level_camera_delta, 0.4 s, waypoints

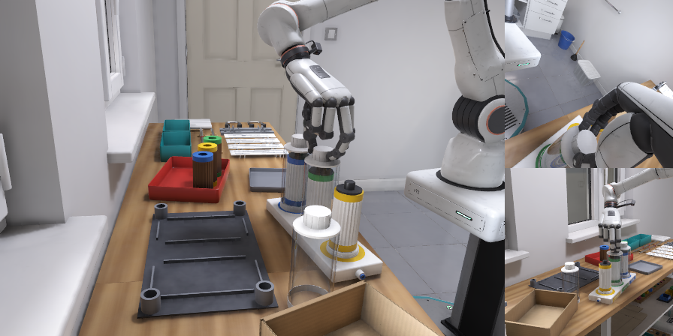R 167 260 880, 1 100 0, 66 -1 -75, 36, tips 21 35 177, 34 91 179, 9 94 179, -14 57 93, -30 55 84. Base. Camera 484, 1 33 94, 100 -3 0

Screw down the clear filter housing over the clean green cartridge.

R499501501501564500483t505549480i496479491m499477489r500500493l501501493 B500500500
